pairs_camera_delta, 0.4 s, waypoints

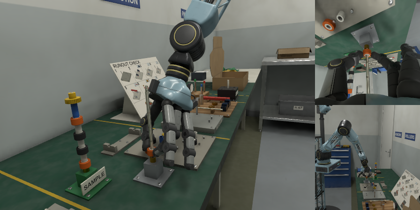R -10 101 508, -32 94 -7, 58 13 -81, 20, tips 0 -24 176, 30 100 175, 0 19 177, -30 99 175. Camera 1079, -7 -96 -27

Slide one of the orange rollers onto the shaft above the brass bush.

position x=+1 y=+5 z=+2 rotation rx=+0.2 ry=+0.1 rz=+0.0 grip=-15 thumb thumb_x=+0 thumb_y=+7 thumb_z=-2 index index_x=+0 index_y=+0 index_z=+0 middle middle_x=+0 middle_y=-10 middle_z=-4 ring ring_x=+0 ring_y=+0 ring_z=+0
